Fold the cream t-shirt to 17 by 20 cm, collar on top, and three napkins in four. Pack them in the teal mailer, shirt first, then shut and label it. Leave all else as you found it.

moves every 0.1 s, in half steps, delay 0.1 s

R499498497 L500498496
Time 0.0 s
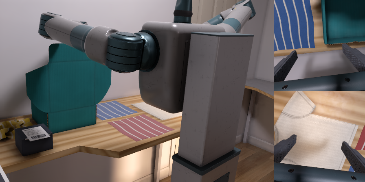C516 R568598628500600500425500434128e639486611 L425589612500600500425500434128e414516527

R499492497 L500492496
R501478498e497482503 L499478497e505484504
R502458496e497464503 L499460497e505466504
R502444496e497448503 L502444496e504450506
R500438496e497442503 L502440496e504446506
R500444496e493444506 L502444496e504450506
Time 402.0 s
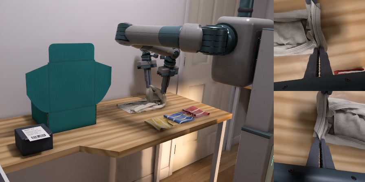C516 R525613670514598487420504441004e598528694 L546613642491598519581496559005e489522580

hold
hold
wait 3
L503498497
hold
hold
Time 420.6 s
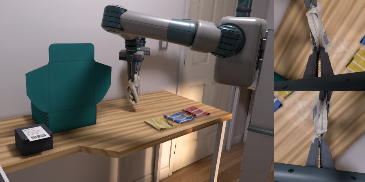C516 R504589648494598479404500528006e584513701 L496591618505598521596501473007e479505522

R511492481500542500500 L468492499500542500500
R509496480498536499500 L474494499500536500500
R507496484500528500500 L480496500500528500500
L489498500
R502496495500508500500
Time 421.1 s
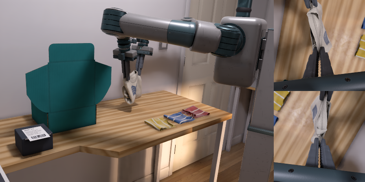C516 R506588645489598481415500552006e586511701 L490590617511598518585500448007e479508521

R503498497
hold
hold
hold
hold
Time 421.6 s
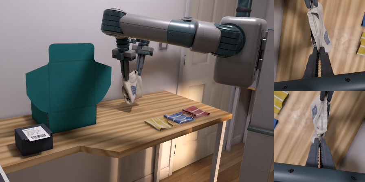C516 R506588644488598481417501555006e586510702 L489590618512598518584500445007e479508521

hold
R501498498 L503498497
hold
L502498496
R501498498
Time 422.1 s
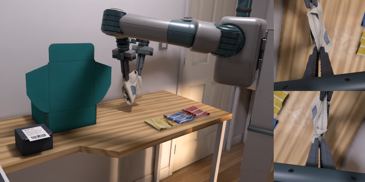C516 R506588644488598481416501555006e586510701 L489590618512598518584500445007e479508521

hold
hold
hold
R503494499 L503492499
R503482499e496484498 L503480499e501484507
R501464498e496466498 L503464499500502500500e501466507
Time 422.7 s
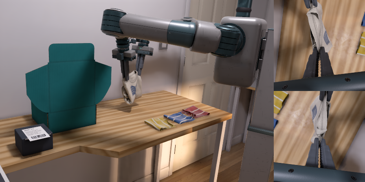C516 R506588644488598481416501555006e585510701 L489590617512598518584500445007e479508521

R501446498e496450498 L503446497e500450504
R503432497e496442498 L503432497e500442504
R503428497e498438499 L503428499e500438504
R503430499e498440499 L501430498e500440504
R501434498500502500500e496440498 L501434498e500442504
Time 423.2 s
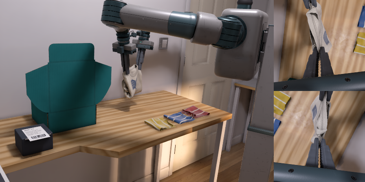C516 R506577644488598481416500555006e586500701 L489579617512598518583500445007e479498521

R501436498e496442498 L501436498e500442504
R501438498e496442498 L503438499e500444504
R503444499e496446498 L503442499e499446506
R503454499e496454498 L503454499e499454506
Re496472498
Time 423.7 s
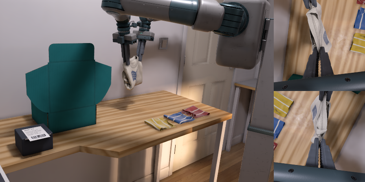C516 R506565644488598481417501556006e586488701 L489567617512598518583500445007e479485521

hold
hold
hold
hold
hold
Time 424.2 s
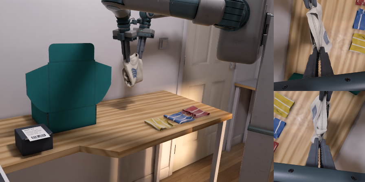C516 R506562644488598481417501556006e585484701 L489564617512598518583500445007e479482521

hold
B501503498
B502512490
B505525477
B509538465
